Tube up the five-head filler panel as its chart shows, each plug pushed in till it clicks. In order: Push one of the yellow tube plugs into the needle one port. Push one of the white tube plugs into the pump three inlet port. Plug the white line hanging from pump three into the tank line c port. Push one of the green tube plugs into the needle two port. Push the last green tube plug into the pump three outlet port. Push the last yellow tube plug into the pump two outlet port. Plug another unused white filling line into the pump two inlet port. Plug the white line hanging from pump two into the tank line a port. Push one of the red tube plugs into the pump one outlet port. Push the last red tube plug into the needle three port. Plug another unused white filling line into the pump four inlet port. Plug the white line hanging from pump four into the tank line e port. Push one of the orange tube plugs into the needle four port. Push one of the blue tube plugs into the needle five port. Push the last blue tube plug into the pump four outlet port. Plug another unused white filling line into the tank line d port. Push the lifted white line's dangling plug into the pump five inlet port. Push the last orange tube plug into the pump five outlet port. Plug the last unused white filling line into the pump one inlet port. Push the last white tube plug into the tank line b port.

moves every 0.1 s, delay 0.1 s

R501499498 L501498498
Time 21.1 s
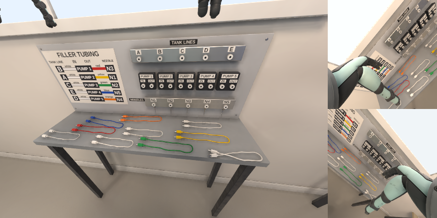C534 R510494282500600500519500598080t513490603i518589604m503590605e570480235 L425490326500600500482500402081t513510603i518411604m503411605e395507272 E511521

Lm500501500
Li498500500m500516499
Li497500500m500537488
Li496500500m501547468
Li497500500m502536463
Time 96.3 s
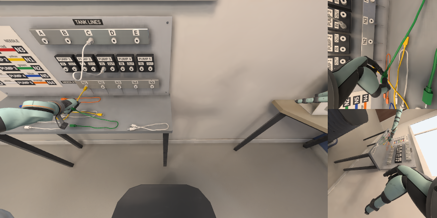C550 R609558303512588545403500525060t513489603i513589604m505536563e635557221 L380609344452583529454505411003t515472590i517451592m506462552e367539250 E500543

L520486508490526502500
L522490508491526503500
L523495508492526504500t503488494i502513492
L523499509492526505500
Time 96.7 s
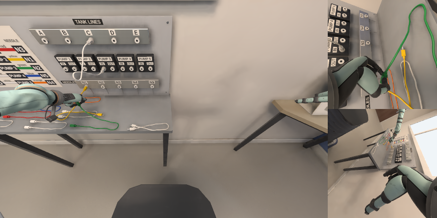C550 R610558303512589545403500525060t513489603i513589604m505536563e635557220 L390605348460585535424490436004t514472590i515451592m506462552e369537255 E500543

L522500510492526507500
L522501512492526507500
L521502516493526508500
L520501522495526509500
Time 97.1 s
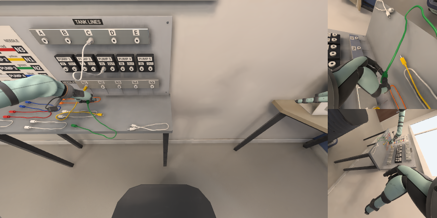C550 R610557303512588545403500525060t513489603i513589604m505536563e635557220 L399606354465585539407475472004t515472590i516451592m506462552e373541266 E500543

L517501529496523508500
L513502533497518507500
L508501531499510504500
L503500525e520507523
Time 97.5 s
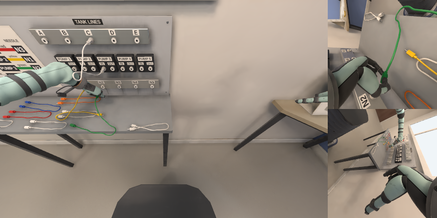C550 R609558303512589545403500525060t513489603i513589604m505536563e634557220 L405608368469584544406466499004t515473590i516451592m506462552e383548281 E500543

L500499515501500501500
L498499507
Lt501490495i501511493
Lt501494497i501507496
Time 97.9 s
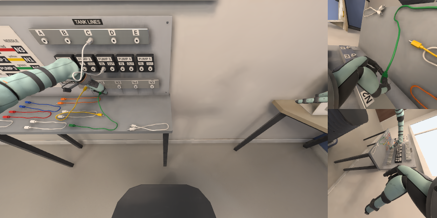C550 R609558303512588545403500525060t513489603i513589604m505536563e634558220 L405608373469584545406465499004t515473590i515451592m506462552e387549285 E500543

Lt501495498i502506497
Li501506497
hold
L500498499
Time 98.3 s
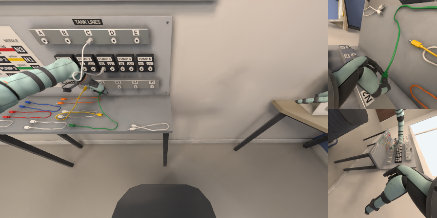C550 R609558303512589545403500525060t513489603i513589604m505536563e634557220 L405608373469584545406465499004t515473590i515451592m506462552e386549285 E500543

L502494502
L504490504
L503493505
L501497505
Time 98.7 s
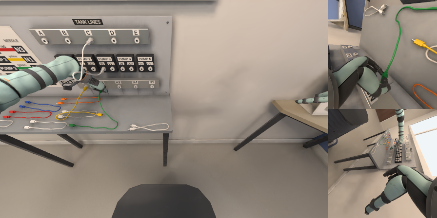C550 R609558303512589545403500525060t513489603i513589604m505536563e634557220 L406606375469584545406465499004t515473590i515451592m506462552e388548287 E500543

L499499504500501500500
L498499503499502500500
L498499503499503500500
L498499504499504500500
